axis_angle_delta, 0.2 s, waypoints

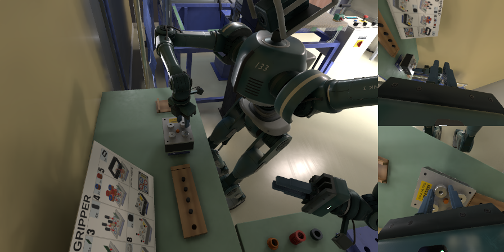R 379 -19 131, -10 -3 -99, -37 93 1, 35. L 314 407 301, 74 -67 0, -1 -1 100, 13. Base. Camera 620 505 728, -31 -61 -73, -91 41 4

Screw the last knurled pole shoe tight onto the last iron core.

right position: 0.0 0.0 0.0; rotation: 0.38 -0.92 -0.07 5.2
left position: 0.0 0.0 -0.1; rotation: -0.02 0.06 -1.00 0.7
base: 0.0 0.0 0.0
